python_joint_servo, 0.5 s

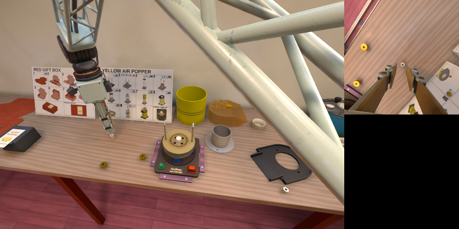R joints -48 56 69 0 56 -71, 673 723 78, -1 -2 -100, 87 50 -2, 32. Torso joints 52. Base. Camera 202 349 545, 77 13 -62, 14 -99 -3
arm.servo_j([-0.846, 0.970, 1.207, -0.007, 0.984, -1.243])
arm.gripper.move(0.032)
torso.move(0.052)
base.move(0.000, 0.000, 0.000)

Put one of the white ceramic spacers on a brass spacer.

arm.servo_j([-0.847, 0.977, 1.220, -0.001, 0.942, -1.245])
